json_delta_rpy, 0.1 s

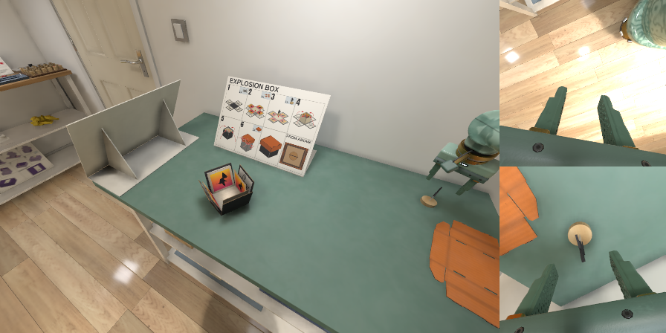R 580 -594 897, 14 -19 -97, 81 58 0, 66. L 321 463 976, 0 0 -100, -91 -42 0, 40. Base. Camera 172 -1 1326, 75 -1 -66, -1 -100 0

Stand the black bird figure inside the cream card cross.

{"right": {"position": {"x": 0.3, "y": -1.0, "z": -11.4}}}
